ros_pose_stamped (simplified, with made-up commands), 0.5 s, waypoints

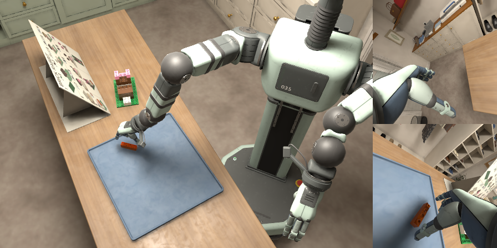R 374 -535 57, -1 0 -100, 14 -99 0, 58, tips 12 -8 104, 13 87 104, 5 37 63, -8 34 55. L 571 91 390, 0 0 -100, -100 0 0, 81, tips 13 10 103, 18 -89 104, 3 -89 105, -11 -90 102. Base. Camera 996 -12 1280, -53 -23 -82, -41 91 0
right_pose: {position: {x: 0.3739, y: -0.5347, z: 0.0570}, orientation: {x: -0.998, y: -0.069, z: 0.004, w: 0.001}}
right_gripper: {position: 0.0577}
right_thumb: {thumb_x: 0.0124, thumb_y: -0.0083, thumb_z: 0.1039}
right_index: {index_x: 0.0125, index_y: 0.0871, index_z: 0.1043}
right_middle: {middle_x: 0.0052, middle_y: 0.0368, middle_z: 0.0626}
right_ring: {ring_x: -0.0083, ring_y: 0.0337, ring_z: 0.0552}
left_pose: {position: {x: 0.5714, y: 0.0914, z: 0.3902}, orientation: {x: 0.707, y: -0.707, z: -0.001, w: 0.001}}
left_gripper: {position: 0.0806}
left_thumb: {thumb_x: 0.0126, thumb_y: 0.0103, thumb_z: 0.1033}
left_index: {index_x: 0.0178, index_y: -0.0890, index_z: 0.1043}
left_middle: {middle_x: 0.0034, middle_y: -0.0895, middle_z: 0.1053}
left_ring: {ring_x: -0.0106, ring_y: -0.0901, ring_z: 0.1021}
base: {forward: 0.0000, left: 0.0000, turn_left: 0.000}

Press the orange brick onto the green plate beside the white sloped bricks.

right_pose: {position: {x: 0.3735, y: -0.5348, z: 0.0557}, orientation: {x: -0.998, y: -0.070, z: 0.004, w: 0.001}}
right_gripper: {position: 0.0584}
right_thumb: {thumb_x: 0.0122, thumb_y: -0.0083, thumb_z: 0.1043}
right_index: {index_x: 0.0125, index_y: 0.0874, index_z: 0.1050}
right_middle: {middle_x: 0.0051, middle_y: 0.0365, middle_z: 0.0627}
right_ring: {ring_x: -0.0084, ring_y: 0.0342, ring_z: 0.0551}
left_pose: {position: {x: 0.5714, y: 0.0918, z: 0.3902}, orientation: {x: 0.707, y: -0.707, z: 0.000, w: 0.001}}
base: {forward: -0.0004, left: -0.0004, turn_left: 0.000}
